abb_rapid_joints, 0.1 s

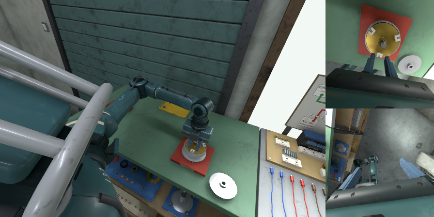R joints -15 133 39 94 -46 101 -151, 384 -317 322, 0 0 -100, 0 -100 0, 110. L joints 106 57 -98 107 100 -93 100, 439 266 109, 0 0 -100, 78 -63 0, 27. Torso joints 333. Base. Camera 202 -155 633, 17 80 -58, 98 -18 4
T_ROB_R: MoveAbsJ [-14.8,133.3,38.5,93.9,-46.4,101.1,-150.9], vmax, fine, tool0;
T_ROB_R: g_MoveTo 110.0;
T_ROB_L: MoveAbsJ [106.2,57.4,-97.7,106.8,99.8,-93.0,100.4], vmax, fine, tool0;
T_ROB_L: g_MoveTo 27.1;
Set_torso [333.0];
Set_base [0.0,0.0,0.0];

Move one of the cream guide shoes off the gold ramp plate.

T_ROB_L: MoveAbsJ [105.7,57.5,-97.8,106.8,99.5,-92.6,100.4], vmax, fine, tool0;
Set_base [-0.2,-0.1,0.0];
